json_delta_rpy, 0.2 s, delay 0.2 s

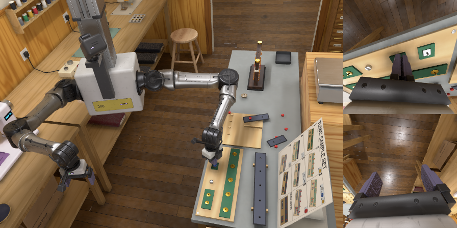R 576 -71 237, 0 0 -100, 0 -100 0, 94. L 376 490 44, 0 0 -100, -70 72 0, 3. Base. Camera 1348 426 1243, -74 -8 -66, 1 99 -12

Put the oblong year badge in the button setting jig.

{"left": {"position": {"x": -0.9, "y": -0.3, "z": -0.2}, "grip": 0.00}}
